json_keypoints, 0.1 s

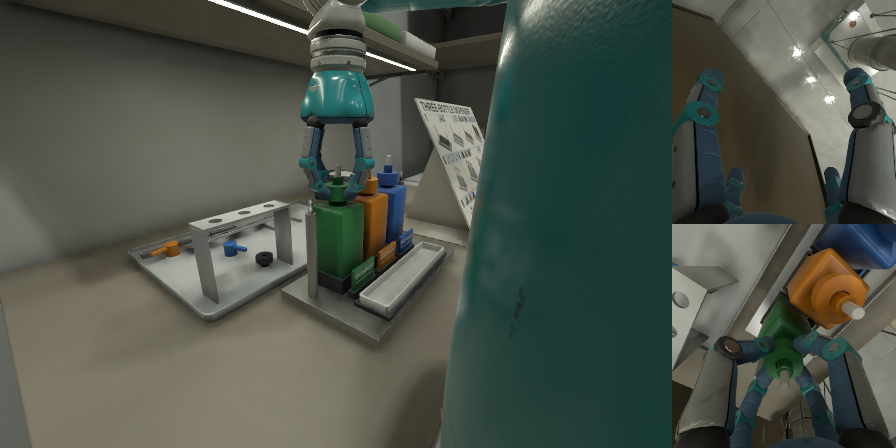R 293 -372 147, 0 0 -100, -96 29 0, 28, tips 0 -20 123, 21 0 123, 0 21 123, -21 0 123. L 358 397 278, 0 0 -100, 0 -100 0, 126, tips 0 73 123, 73 0 123, 0 -73 123, -73 0 123. Base. Head -60 20. Camera 123 -80 223, 47 -81 -35, -86 -51 0
{"right": {"points": [292.3, -372.3, 266.8, 315.4, -379.0, 146.9, 269.7, -365.2, 146.8], "thumb": [0.0, -20.5, 123.2], "index": [20.7, 0.0, 123.1], "middle": [0.0, 20.7, 123.4], "ring": [-20.6, 0.0, 122.9]}, "left": {"points": [358.7, 396.8, 397.8, 358.3, 323.7, 277.8, 358.5, 469.8, 277.8], "thumb": [0.0, 72.7, 123.1], "index": [72.8, 0.0, 123.1], "middle": [0.0, -72.8, 123.1], "ring": [-72.8, 0.0, 123.1]}, "base": [0.0, 0.0, 0.000], "head": [-1.039, 0.357]}

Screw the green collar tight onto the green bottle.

{"right": {"points": [292.7, -372.2, 267.8, 304.7, -383.5, 147.8, 281.2, -360.6, 147.8], "thumb": [0.0, -7.4, 117.0], "index": [1.6, 0.0, 113.9], "middle": [0.0, 1.6, 114.2], "ring": [-2.6, 0.0, 114.6]}}
